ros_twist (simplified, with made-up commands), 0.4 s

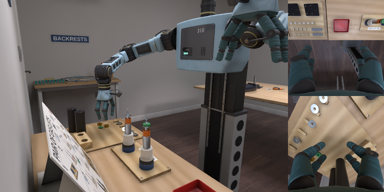R 447 -272 115, -1 1 -100, 72 69 0, 51, tips 19 -33 131, 19 34 131, -19 34 131, -19 -33 131. L 321 371 412, 0 0 -100, 0 -100 0, 112, tips 19 66 131, 19 -66 131, -19 -66 131, -19 66 131. Base. Camera 758 632 416, -50 -84 -21, -86 51 0

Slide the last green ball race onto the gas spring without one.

right_twist: {linear: {x: 0.014, y: -0.208, z: -0.110}, angular: {x: 0.01, y: -0.02, z: 0.32}}
right_gripper: {position: 0.052}
right_thumb: {thumb_x: 0.000, thumb_y: 0.000, thumb_z: 0.000}
right_index: {index_x: 0.000, index_y: 0.000, index_z: 0.000}
right_middle: {middle_x: 0.000, middle_y: 0.000, middle_z: 0.000}
right_ring: {ring_x: 0.000, ring_y: 0.000, ring_z: 0.000}
left_twist: {linear: {x: 0.000, y: -0.001, z: 0.000}, angular: {x: 0.00, y: 0.00, z: 0.00}}
left_gripper: {position: 0.112}
left_thumb: {thumb_x: 0.000, thumb_y: 0.000, thumb_z: 0.000}
left_index: {index_x: 0.000, index_y: 0.000, index_z: 0.000}
left_middle: {middle_x: 0.000, middle_y: 0.000, middle_z: 0.000}
left_ring: {ring_x: 0.000, ring_y: 0.000, ring_z: 0.000}
cmd_vel: {linear: {x: 0.000, y: 0.000}, angular: {z: 0.000}}
